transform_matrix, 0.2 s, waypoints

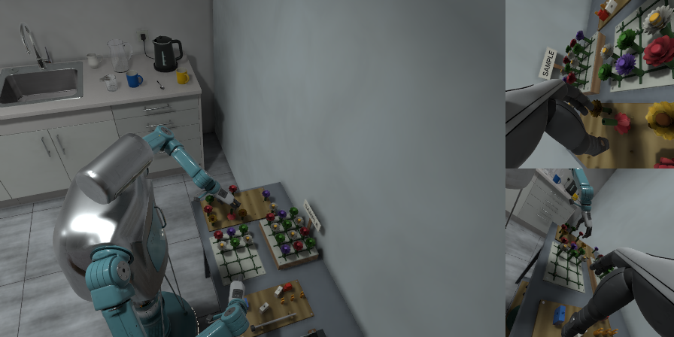R 412 -186 193, 5 25 -97, 19 95 26, 96, tips 15 -12 123, 21 106 124, 4 106 125. L 409 316 106, 17 30 -94, -88 47 -1, 55, tips 15 -12 124, 21 -82 126, 4 -81 125. Base. Camera 343 -749 1424, 11 70 -70, 99 -9 6
right matrix: -0.981 0.188 0.051 0.412 0.195 0.948 0.253 -0.186 0.000 0.258 -0.966 0.193; gripper: 0.096; thumb: 0.015 -0.012 0.123; index: 0.021 0.106 0.124; middle: 0.004 0.106 0.125
left matrix: -0.435 -0.885 0.169 0.409 -0.832 0.466 0.300 0.316 -0.344 -0.011 -0.939 0.106; gripper: 0.055; thumb: 0.015 -0.012 0.124; index: 0.021 -0.082 0.126; middle: 0.004 -0.081 0.125
base: 0.000 0.000 0.000

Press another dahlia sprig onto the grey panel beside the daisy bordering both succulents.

right matrix: -0.981 0.188 0.051 0.413 0.195 0.948 0.252 -0.186 0.000 0.257 -0.966 0.193
left matrix: -0.377 -0.915 0.144 0.418 -0.862 0.403 0.306 0.366 -0.338 -0.009 -0.941 0.106
